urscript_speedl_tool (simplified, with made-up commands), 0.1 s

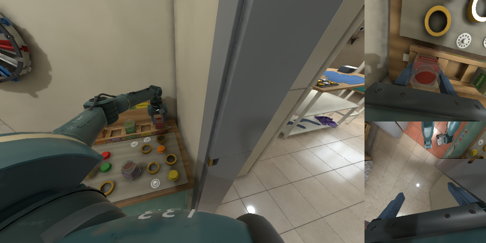R 354 101 86, 0 100 0, -88 0 48, 110. L -148 509 602, -1 100 0, -97 -1 -25, 58. Base. Head 29 40. Camera 1392, 0 64 76, 100 0 0

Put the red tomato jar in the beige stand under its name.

right: speedl(in_tool([0.000, 0.000, 0.000, 0.00, 0.00, 0.00]), a=5)
right: rq_move(0)
left: speedl(in_tool([0.000, 0.000, 0.000, 0.00, 0.00, 0.00]), a=5)
left: rq_move(86)
set_base([0.000, 0.000, 0.00])
set_head([0.00, 0.00])
